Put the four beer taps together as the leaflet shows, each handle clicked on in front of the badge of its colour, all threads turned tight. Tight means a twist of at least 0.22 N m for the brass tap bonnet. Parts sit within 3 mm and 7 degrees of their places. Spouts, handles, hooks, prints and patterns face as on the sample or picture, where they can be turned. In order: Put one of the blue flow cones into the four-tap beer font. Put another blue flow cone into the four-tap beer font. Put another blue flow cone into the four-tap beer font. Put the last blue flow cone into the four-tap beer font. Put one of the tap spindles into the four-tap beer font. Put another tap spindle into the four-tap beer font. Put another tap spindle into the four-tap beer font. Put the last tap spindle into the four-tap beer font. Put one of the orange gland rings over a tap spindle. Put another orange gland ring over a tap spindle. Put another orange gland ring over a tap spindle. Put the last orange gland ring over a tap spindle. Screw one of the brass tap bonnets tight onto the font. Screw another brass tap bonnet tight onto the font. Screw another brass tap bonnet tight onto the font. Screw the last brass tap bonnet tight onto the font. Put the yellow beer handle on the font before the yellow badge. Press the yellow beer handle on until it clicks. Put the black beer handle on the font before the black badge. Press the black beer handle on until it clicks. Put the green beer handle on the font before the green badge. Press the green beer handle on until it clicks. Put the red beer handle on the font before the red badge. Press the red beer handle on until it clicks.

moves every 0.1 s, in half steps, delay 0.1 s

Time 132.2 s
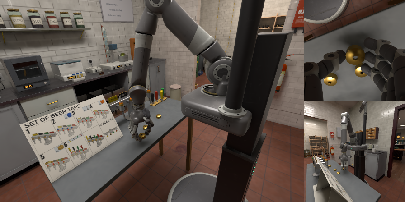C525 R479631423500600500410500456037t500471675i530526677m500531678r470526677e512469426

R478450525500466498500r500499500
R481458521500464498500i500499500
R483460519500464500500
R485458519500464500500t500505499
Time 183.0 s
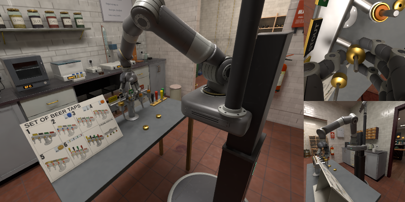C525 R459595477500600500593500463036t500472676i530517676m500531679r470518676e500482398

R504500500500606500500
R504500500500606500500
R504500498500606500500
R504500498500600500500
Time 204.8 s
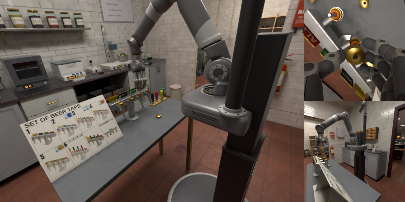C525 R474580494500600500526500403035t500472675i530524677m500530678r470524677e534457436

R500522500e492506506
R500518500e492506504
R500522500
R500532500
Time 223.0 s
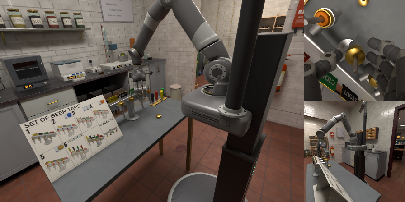C525 R474596494500600500524500403048t500463676i530534678m500535678r470534678e529462443

hold
hold
Rt500505500i500496500m500496500r500496500
Rt500513500i500488500m500488500r500488500
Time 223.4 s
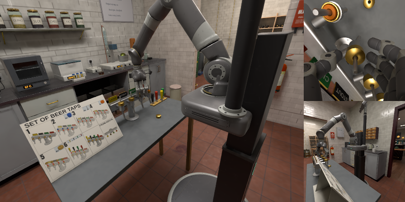C525 R474596494500600500533500406048t500463676i530534678m500535678r470534678e529462443

Rm500488500
Rt500512500i500488500m500497500r500488500
Rt500505497i500500499m500496498r500500499
Rt500517493i500497498m500489496r500497498
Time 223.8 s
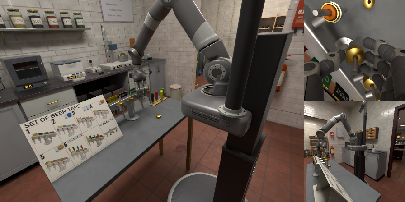C525 R474595494500600500533500406036t500471677i530523678m500530679r470523678e529462443

Rt500527487i500492496m500481494r500492496
Rt500529486i500489496m500480494r500489496
R502498498500504500500t500530486i500489496m500477493r500489496
R502498496500526500500t500529487i500493498m500475493r500494498
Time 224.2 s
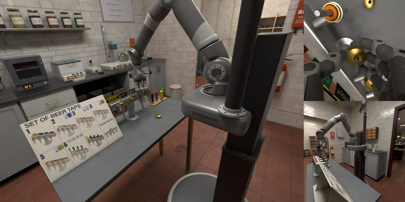C525 R474596495500600500533500405034t500475675i530516675m500532678r470516675e529462443

R502498494500554500500t500528488m500474493
R502498494502578500500i500499500
R502498492502594500500e482500467
R502498492502602502500m500473492e480500465
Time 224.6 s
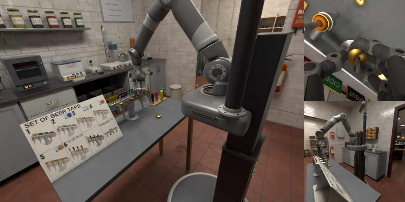C525 R475596495500600500496500400033t500476674i530509673m500533679r470510673e527463442

R500498492502602500500e480502467
R498498492502602500500e478504469
R498498492502602500500e478504467
R496498492502602500500e476508466
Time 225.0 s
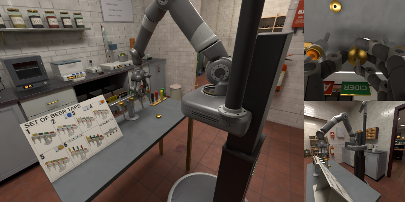C525 R476596495500600500427499432033t500476675i530509673m500533679r470510673e523463436

R494498494500602498500e474510466
R494498494500602498500
R494498496502600500500
R492498498502602500500e468518462
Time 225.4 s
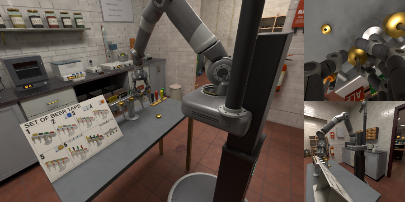C525 R476596494500600500400500503033t500476675i530509673m500533679r470510673e518465429

R492498498500602498500e464522460
R492498500500602498500e464524462
R492498502500602500500e464526464
R494498502500602500500e464530464
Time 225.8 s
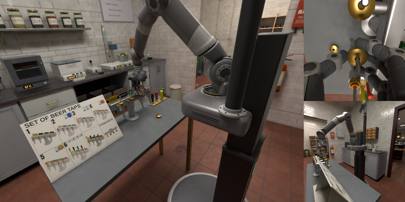C525 R475596493499600500431499572033t500476675i530509673m500533679r470510673e512469421

R494498504500602498500
R496498506498602500500t500526489m500472492
R498498506498602500500
R498498506498602500500e462544466
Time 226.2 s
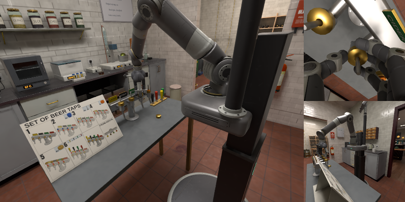C525 R474596492500600501501499600033t500476675i530509673m500533679r470510673e504475413

R500498506500602500500
R502498506500602500500
R504498506498602500500
R504498506498602502500e467554476
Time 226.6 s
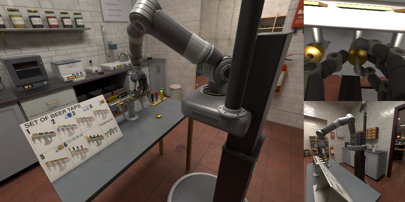C525 R473596493500600501571499571033t500477675i530509673m500533679r470510673e496485406

R506498504500602502500
R508498504500602500500m500471491r500499500
R508498502498600500500
R508498500500592502500
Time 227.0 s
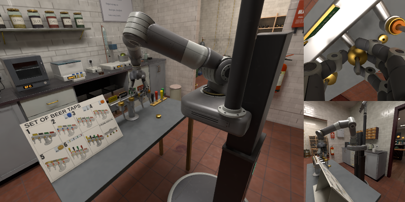C525 R473596494500600501600500501033t500476675i530509673m500533679r470510673e489498400

R508498500500578502500e481548485
R508498498500558502500
R506498496500544502500
R506498496500540502500
